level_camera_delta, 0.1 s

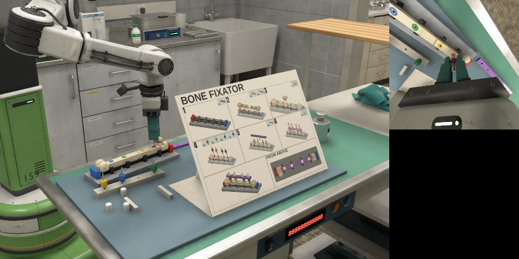R -123 504 1194, 1 100 -1, -1 1 100, 15. Base. Camera 599, 0 38 93, 100 0 0

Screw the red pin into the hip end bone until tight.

R500504499500500500485 B500500500
